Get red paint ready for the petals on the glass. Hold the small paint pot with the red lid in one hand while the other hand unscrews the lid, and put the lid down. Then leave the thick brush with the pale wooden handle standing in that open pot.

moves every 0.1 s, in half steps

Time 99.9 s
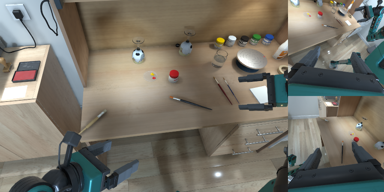C554 R588628348419552529514469594094e656656291 L489622290565555553574470440094e463631199

hold
R493500509500500506500 L503504508502496500500
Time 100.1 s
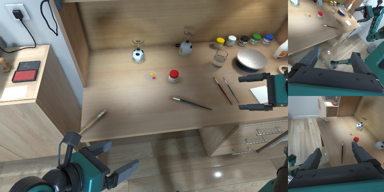C554 R588628348419551529514469594094e656656291 L489622290564554554575470441094e463631199

R480502522499502514482 L505512520508488501482
R459506541498502524500 L511526537514478503500
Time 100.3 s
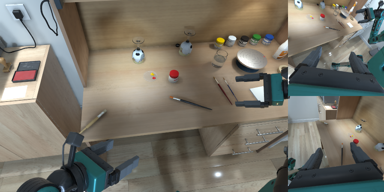C554 R585629351416546529517471594080e654658291 L490624293560553560579473444081e464632198

R436508561496500532500 L518540555520468505500
R419516570493498535500 L523548567524464504500
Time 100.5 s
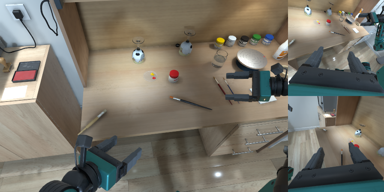C554 R577630358411535528520475595076e650661294 L492629300551548571586479453076e466637197

R411526571488494529500 L525550570527464506500
R409534569485488517500 L527552570525468506500
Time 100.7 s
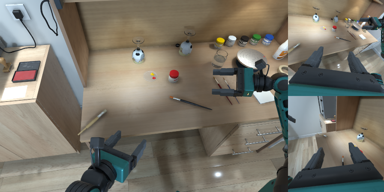C554 R566633366407527523518482597076e646663300 L495634308540542582592485463076e469642197

R411542567484484503500 L529554568523472506500
R417550566485480489500 L531556566520478505500
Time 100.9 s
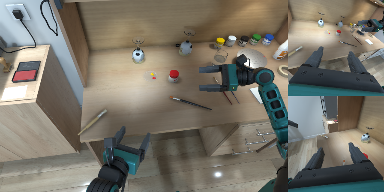C554 R557638373406529515511488599076e642662309 L498640315531536588595490471076e473648199

R425556566486478475500 L533558564516486505500
R437560565487478465500e468438615 L535560562512492505500
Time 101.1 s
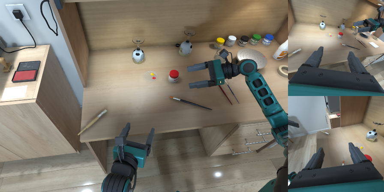C554 R548645380408540504501492600076e639657322 L502647322526531591596493474076e478654202

R452558562491480457500 L536560560510498505500
R468552558495484454500 L538562557508504505500
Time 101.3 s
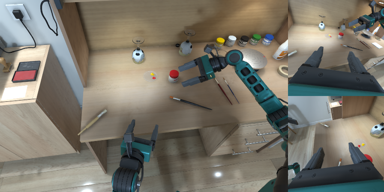C554 R543651387416555496493496600076e635649334 L506654329526528592596496474076e483658207

R482546555497488454500 L540564555506508504500
R492542553501492454500 L542562553504510502500
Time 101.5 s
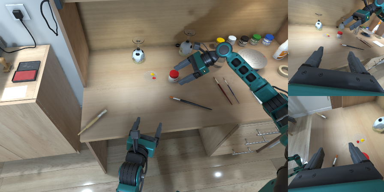C554 R542656393427568492488499599076e630642343 L511661335529526592596498470076e486659211

R498538554503494456500 L542560551502514502500
R502536554503496454500 L540558549502516502500
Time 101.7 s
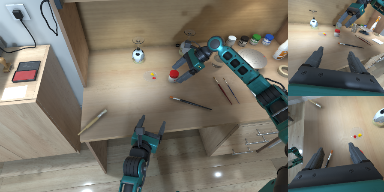C554 R542660399440580491485500599076e623636349 L515667341534526590594499465076e487659217

R504536556504500450500 L535556546502516502500
R506534558506502445500 L533550538500516502500
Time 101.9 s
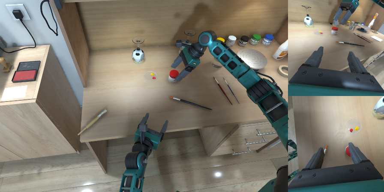C554 R542665405457590493485501599076e614633353 L519673346539526588591500459076e489657223

R510532559508504443500 L528542532500514502500
R512526555508506447500 L522530522500510502500
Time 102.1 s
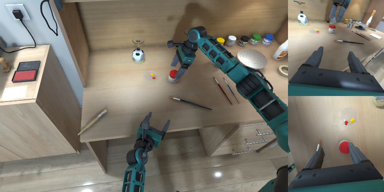C554 R543668411478597495487502599076e602628355 L522678349544526586589500455076e493658227

R512520549509506455500 L513516513500506500500
R509514535507506465500 L506508506
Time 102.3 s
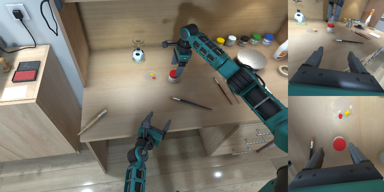C554 R545670416493600498490501599076e592623356 L523679350545526585588500453076e496658230

R506508522505504480500
R501504510503502490500 L500500500
